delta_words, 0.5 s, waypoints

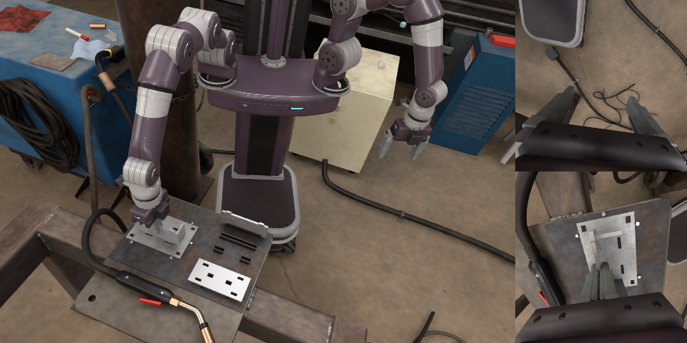R -213 793 496, -1 100 -1, 36 1 93, 6. L 494 705 745, 0 100 0, 100 0 2, 94. Base. Camera 1528, 6 74 67, 100 -8 0

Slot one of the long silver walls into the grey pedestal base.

R down 9 close 5 L right 0 tipaway 0 B500500500
